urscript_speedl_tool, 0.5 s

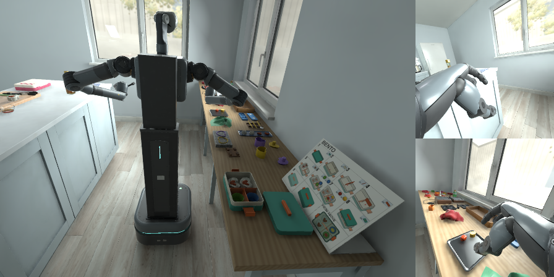R 109 484 1714, -3 79 62, 73 -40 55, 31, tips 17 13 124, 26 78 125, 6 44 75, -13 40 67. L -665 463 1627, -4 74 67, 74 47 -47, 37, tips 17 -9 124, 27 -83 125, 6 -44 74, -13 -40 67. Base. Camera 669, 4 46 89, 100 -8 0

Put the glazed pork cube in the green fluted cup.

speedl(in_tool([0.029, 0.106, 0.199, 0.27, -0.54, 0.60]), a=5) # right
rq_move(191) # right
set_thumb([0.000, 0.009, -0.002]) # right
set_index([-0.001, -0.014, -0.002]) # right
set_middle([0.000, 0.000, -0.003]) # right
set_ring([0.000, 0.000, -0.004]) # right
speedl(in_tool([0.000, 0.000, 0.000, 0.00, 0.00, 0.00]), a=5) # left
rq_move(156) # left
set_thumb([0.000, 0.000, 0.000]) # left
set_index([0.000, 0.000, 0.000]) # left
set_middle([0.000, 0.000, 0.000]) # left
set_ring([0.000, 0.000, 0.000]) # left
set_base([0.000, 0.000, 0.002])
